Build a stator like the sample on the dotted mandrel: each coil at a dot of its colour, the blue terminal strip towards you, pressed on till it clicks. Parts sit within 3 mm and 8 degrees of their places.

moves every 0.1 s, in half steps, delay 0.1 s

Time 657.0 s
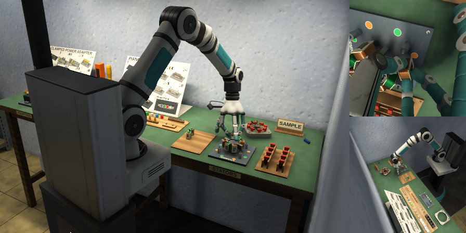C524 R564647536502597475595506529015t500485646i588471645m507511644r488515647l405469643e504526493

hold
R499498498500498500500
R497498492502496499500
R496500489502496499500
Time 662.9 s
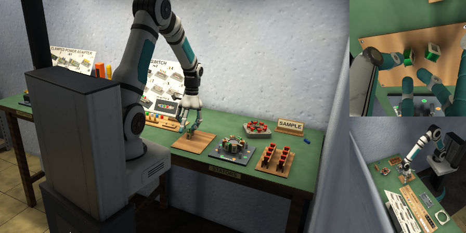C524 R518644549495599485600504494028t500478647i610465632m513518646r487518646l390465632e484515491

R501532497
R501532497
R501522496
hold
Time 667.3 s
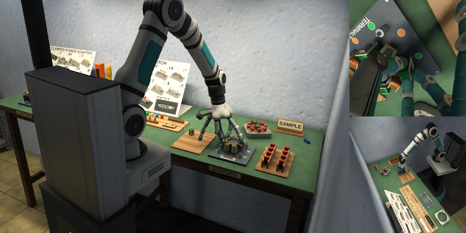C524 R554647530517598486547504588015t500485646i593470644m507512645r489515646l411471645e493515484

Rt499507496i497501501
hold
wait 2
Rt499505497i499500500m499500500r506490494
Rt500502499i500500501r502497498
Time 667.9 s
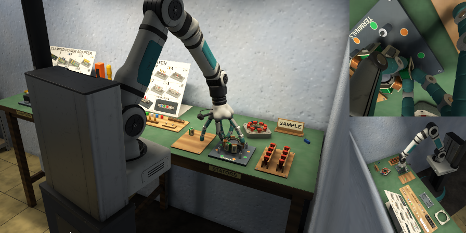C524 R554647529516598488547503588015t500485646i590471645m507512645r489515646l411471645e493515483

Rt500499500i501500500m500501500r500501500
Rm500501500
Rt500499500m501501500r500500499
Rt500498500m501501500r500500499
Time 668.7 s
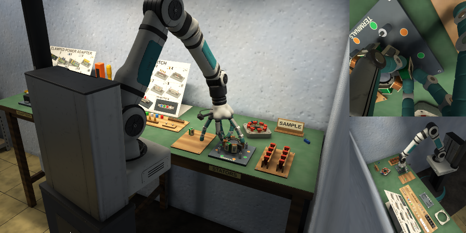C524 R554647529516598488547503588021t500483645i590471645m509514645r488518646l411471645e493515483

R485494522t500497501r500499500
R488494525i508497495m502502500l491497495
R500496523i513495492m502502501l484495491
R510498518i516495490m503502501l484495490
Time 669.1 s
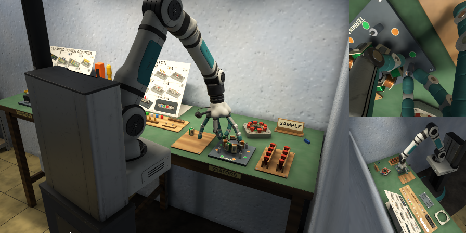C524 R552646534516598487547503588024t500480646i593470643m510515645r488518646l407470643e492516486

R517498511i513496491l485496490
R519498500i510497492l490497492
R518498490i507498494
R514494485i505498496l497499497
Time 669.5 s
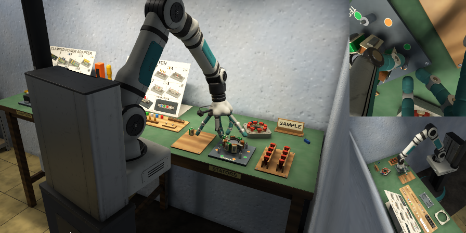C524 R555646536516598487547503588025t500480646i608465634m512517646r488517646l390465632e494517487

R510492486
Rl497499497
Rt500499501
Rt500498501
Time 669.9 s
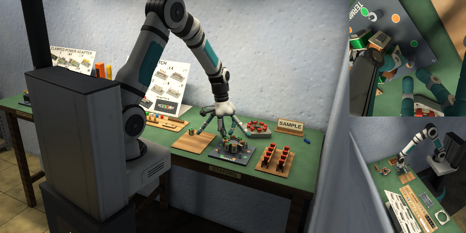C524 R557645534516598488547503588025t500481645i612464630m512517646r488517646l389464631e494517486

Rt500497502
R501496497
R498488501
R493480505501500502500t500496501m501501500r499500500
R486474509501506504500
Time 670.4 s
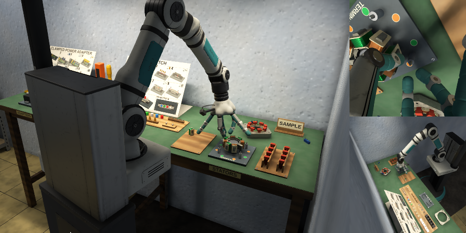C524 R557644534516598488548503588026t500478647i611464630m512517646r488517646l388464630e494516485

R476476515502516506500t500500499
R455490529508534510500
R434502540512552517500
R420508549517562519500
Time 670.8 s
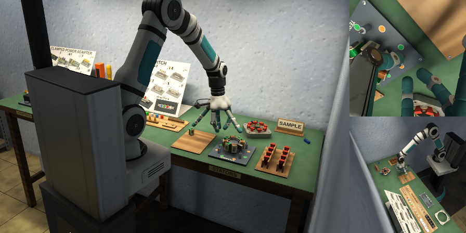C524 R549640540508599489563503578028t500478646i611464631m513518646r487517646l388464630e492515485

R414510551521566518500
R413510549522566515500
R417510546522562514500
R433508538520550510500
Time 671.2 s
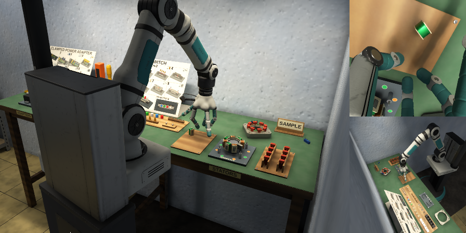C524 R530643551494600503591504540028t500478646i611464631m513518646r487517646l388464630e488515486

R454504527515536507500
R477502512510518503500
R494500500504506501500
R499498498
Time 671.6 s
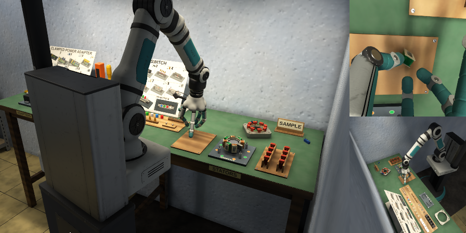C524 R522644557493599514598505520028t500478646i611464631m513518646r487517646l388464630e485513485

hold
hold
hold
R501514496500498500500
R501530496
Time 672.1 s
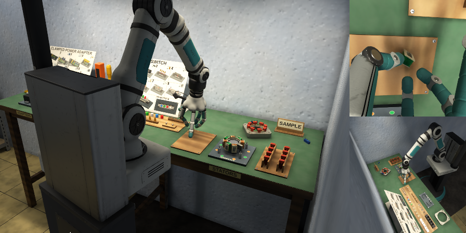C524 R522644557493599514598505520028t500478646i611464631m513518646r487517646l388464630e485513485

R501534497499498503500
R499528498
R499514498
R499504496
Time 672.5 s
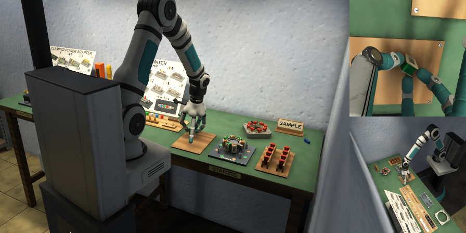C524 R522651557491599513598506521028t500478646i611464631m513518646r487517646l388464630e488516489

hold
Rt500501500m499499500r501499500l499500499
Rt500504500m497496500r503496500
Rt500504500
Rt500504500m497496500r503496500l498499498
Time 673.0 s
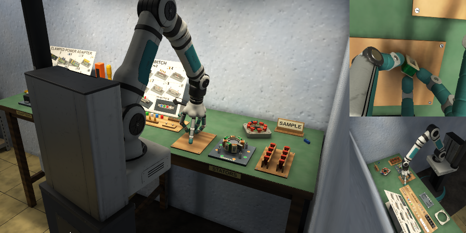C524 R522651556491599513598506521026t500479646i611464631m512517646r487517647l389464631e488516489

Rt500505500m497496500r503496500
Rt500502499m498498499r502499499l498499498
Rt500507496i499500501m496494496r504496497l501500501
Rt500512493i496501504m493490493r506493494l505501504
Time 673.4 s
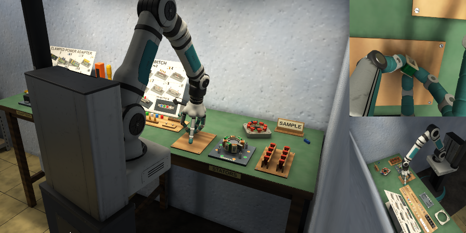C524 R522651556491599513598506521018t500482647i611464631m510515648r491512647l388464630e488516489

Rt500513492i493502506m493489492r506492494l508502506
Ri493503506m493488492l507502506
Rt500508496i494502505m495491495r503497499l506502505
Ri494502504r503498499l506502504
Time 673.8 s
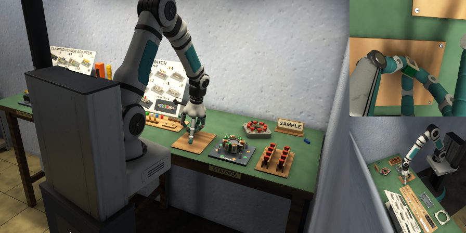C524 R522651556491599513598506521014t500484645i606465635m510515646r492510644l395465635e488516489

Rt500507497i495501503m494490495r503499499l505502504
R501494497m494490494
R501474497i495502503l505502503
R501450497t500508496i494502504l501501501
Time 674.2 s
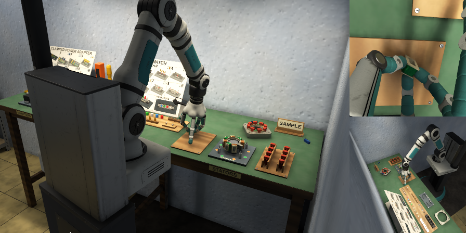C524 R522651556491599513598506521015t500484646i599467640m510514647r492510645l400467640e487515488

R506432492
R515428482502500499500i495502502l501500500
R536448464502498499500i498501501m494490494l500500499
R555472445503496501500r503499499
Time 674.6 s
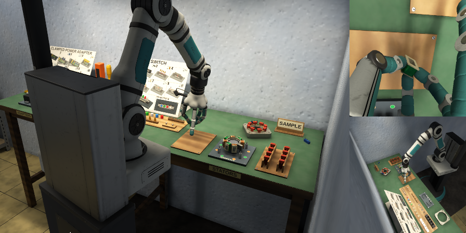C524 R523639555492599514598505521015t500484646i594469643m510514647r492510645l401468641e484511482

R570490433503496501500i497501501l503501501
R573496425504496501500i497501501m494489494l506502503
R575498423504496501500t500509495r504499498l507502504
R575498423503496501500t500508496i499500501r504499499l506502503
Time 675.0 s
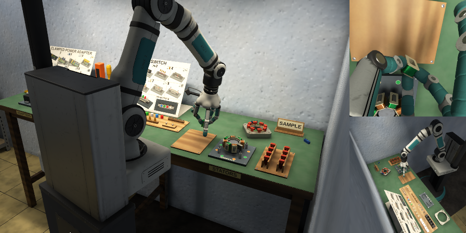C524 R537635542491598516597505524015t500484646i590471645m510514647r492510645l405469642e486510475

R575500425503496501500t500508495m494489493r504499498
R575500425504496501500t500510494m492488492r504498498
R575498425504496501500t500508496m493489493r503499499
R575498425502496499500
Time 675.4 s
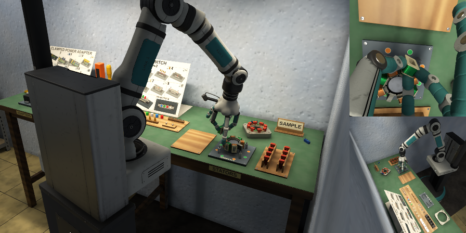C524 R553635526489597519596506527014t500484645i590471645m511514647r493510645l410471645e493511471

R573500425502496499500i500500499m493488493
R567506432503496501500t500510495m492488492r504498498
R550528449503498501500t500508496m493489493r503500499
R530546466502498499500
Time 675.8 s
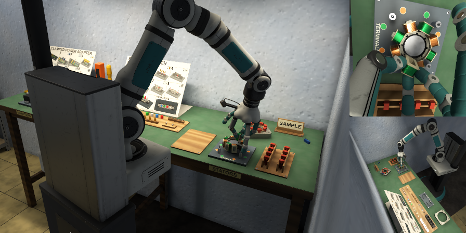C524 R569636511487597522595506530015t500484646i589471645m511514647r493510645l410471645e502514467

R513550483t501509495m492488492r503499498
R502544495t501508496i500500501m493489493r502500499
R497526499
hold
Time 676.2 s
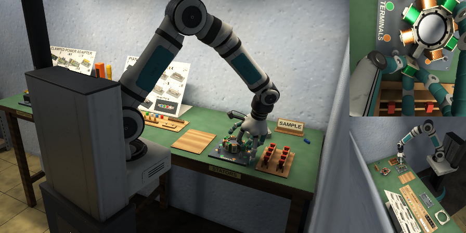C524 R574647506487597522595506531015t500484646i590471645m511514647r493511645l410471645e510519467

hold
hold
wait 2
R498498501
Rt501508496i501500499m492488492r502500500
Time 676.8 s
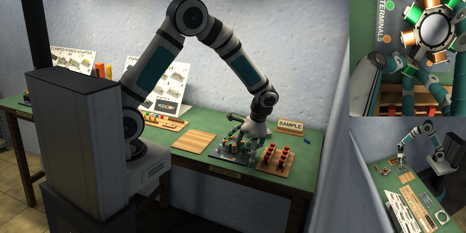C524 R573647506487597522595506531015t500484646i589471646m511514647r493511645l410471645e510519468

R498498501
hold
Ri499500500
hold
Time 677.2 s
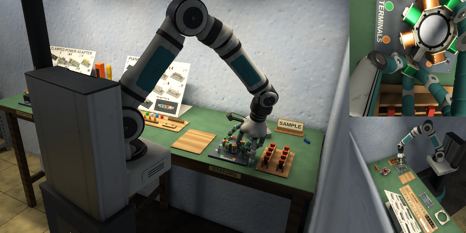C524 R573647507487597522595506531015t500484646i590471645m510514647r493511645l410471645e509519468

R498498501497500499500
R494498506496498499500
R492496507496496499500
R493496505497498499500
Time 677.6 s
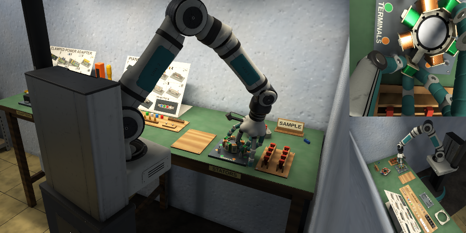C524 R573647508487597520594506532015t500484646i589471645m510514647r493511645l410471645e509518469

R493496505497500497500
R491496510497500497500
R491498510497500497500
hold
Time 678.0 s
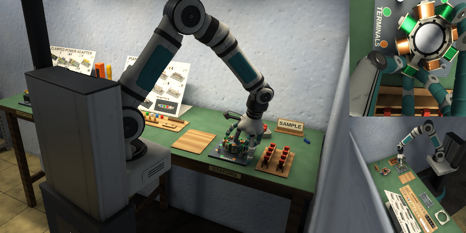C524 R571647510489598517595505532015t500484646i589471645m510514647r493511645l410471645e507518470

hold
Rt501507496m492487492r501500500
Rt501507496
Rt500504498m496493496
Rt500501500m500500501r501500500
Rt500499500m500501500r500501500
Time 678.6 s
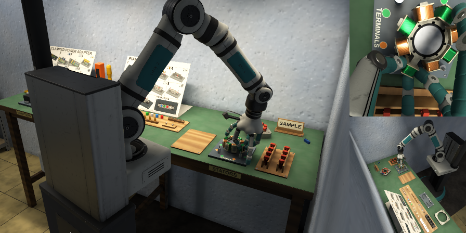C524 R571647510489598517595505532015t500484646i589471645m510514647r492511646l410471645e507518470

Rm500501500
Rt500499500m500500499r499501500
Rt500498500m501501499r499502500
Rt500497500m502502499r498502500
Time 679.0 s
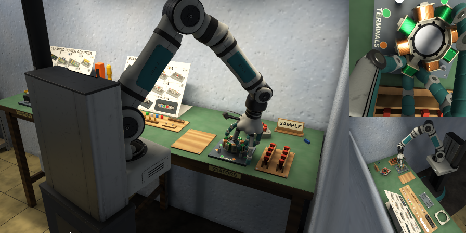C524 R571647510489598517595505532018t500483646i589471645m511516647r492512646l410471645e507518470

Rt500497500r499502500
Rt500497500m501501500
hold
R504496492t500498500
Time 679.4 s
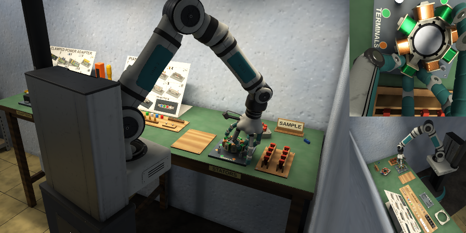C524 R571647510489598517595505532022t500480646i589471645m513518646r491514646l410471645e507518470

R514494480
R524494479t500500501i508497496r498502500l492497496
R525496487i513496492l485495491
R521498499i513496492r497502501l484495490
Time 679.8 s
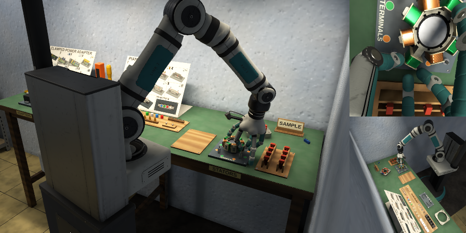C524 R574646507489598517595505532024t500479646i590471645m513518646r491514646l410471644e508518469

R518498509i513496491r498502501l486496490
R509498514i510497493l490497492
R498498518l493498494
R489496517i506498496l495498496
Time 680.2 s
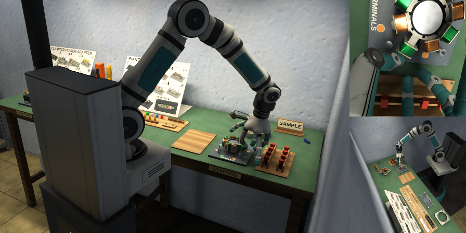C524 R578646509489598517595505532026t500479647i606465634m513518646r488517646l391465632e511520470

R488492513i505498496
R492492507
hold
Ri501500499
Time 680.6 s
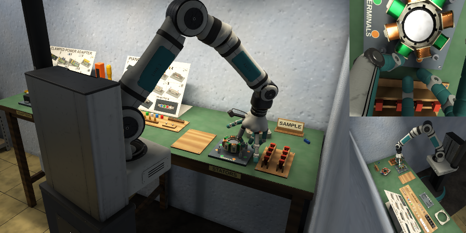C524 R576645511489598517595505532026t500480646i612463630m513518646r488517647l387463629e509519470

Rt500499500
hold
R499492498t500495500m502502500r498503500
R504482494t500490500m504505500r496506500
R500470494t500487500m506508500r494508500
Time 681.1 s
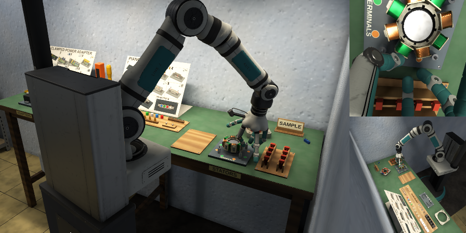C524 R576644511489598517595505532028t500477646i612463629m513518646r487518646l387463629e509519470

R489462500t500489500m507509500r493510500
R465464514498500501500t500490500m507510500r493510500
R435476531497500499500t500490500m507510500r493510500
R411490542t500489500m507510500r493510500
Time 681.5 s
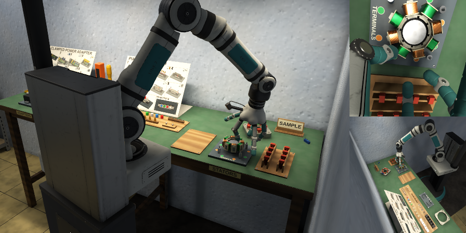C524 R572637513489598516595505532054t500464646i613463629m521528646r480528646l387463629e504516469

R399496546497500499500t500489500m507510500r492510500
R398498546497502499500t500489500m507510500r492510500
R398500546497502499500t500489500m507510500r493510500
R398500546t500489500m507510500r493510500
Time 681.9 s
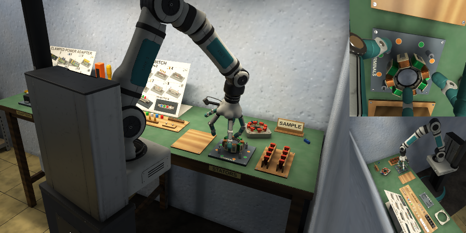C524 R550637523491599514595504531082t500450646i613463629m529539646r471539647l387463629e492510470

R398500546498500501500t500488500m507510500r493510500
R398500546497500499500t500488500m508510500r493510500
R398500546t500488500m508510500r493510500
R398500548500500500500t500489500m507510500r493510500
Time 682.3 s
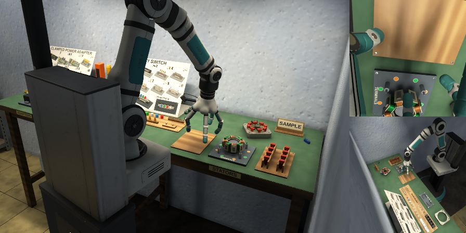C524 R528637533493599512595503531110t500436646i613463629m537551647r463551647l387463629e482507471

R398500546498502501500t500489500m507510500r493510500
R398500546t500492500r494507500
R398500546498500501500t500495500
R400500548
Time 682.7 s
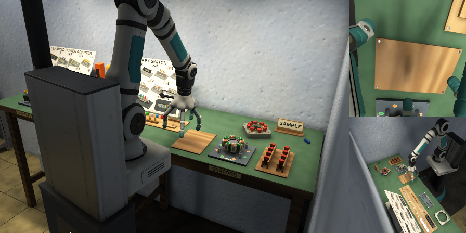C524 R506638544494599510595503530136t500424647i613463629m545561647r455561647l387463629e474506472

R400500548500500500500m501501500
R400500548498500501500r500501500
R398500548498500501500
R398500548498502501500
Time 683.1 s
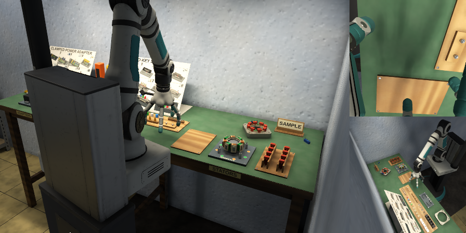C524 R481638556495600508595502530139t500423647i613463629m546562647r454562647l387463629e468507477

R400500548
R400500546498500501500
R400500546497500499500
R398500548
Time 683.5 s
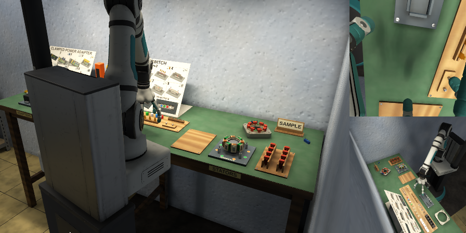C524 R462638565496600506596502529139t500423647i613463629m546563647r454563647l387463629e464509482

R398500548500500500500
R400500546498500501500
R400500546498502501500
R400500546498502501500
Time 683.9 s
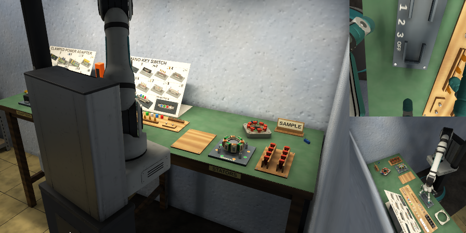C524 R440639575498600505596501528139t500423647i613463629m546563647r455563647l387463629e456513491

R400498548498500501500
R400498548498500501500
R400500546499500498500
R400500546499500498500
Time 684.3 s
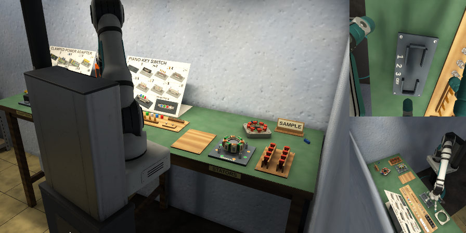C524 R418639586499600502596501528139t500423647i613463629m546563647r455563647l387463629e447520501

R398500546498500501500
R400500546498502501500
R400500546
R407506543500500500500
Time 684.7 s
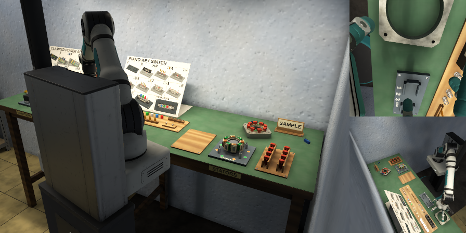C524 R396640596500600501596500527139t500423647i613463629m546563647r455563647l387463629e436531510

R420520537498500501500
R445534526
R474544511
R492536501
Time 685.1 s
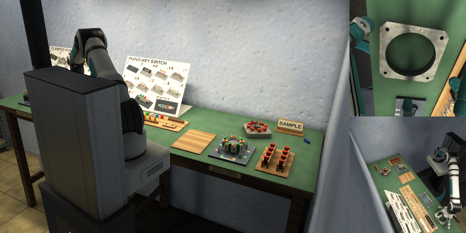C524 R381645604500600499596500527139t500423647i613463629m546563647r455563647l387463629e426546518

R499516498
hold
hold
hold
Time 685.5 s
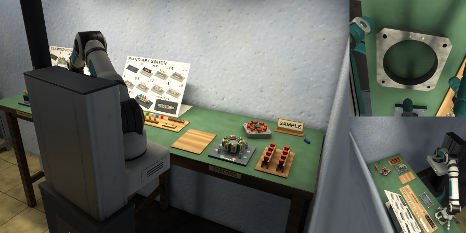C524 R381649604500600500596500527139t500423647i613463629m546563647r455563647l387463629e426549520

hold
hold
R502496495
hold
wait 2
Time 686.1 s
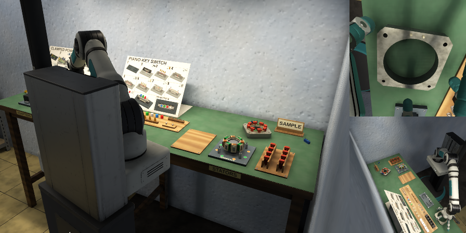C524 R381649603500600500596500527139t500423647i613463629m546563647r455563647l387463629e426548519

R499516498
R499532498
R501538497
R501530497502500499500
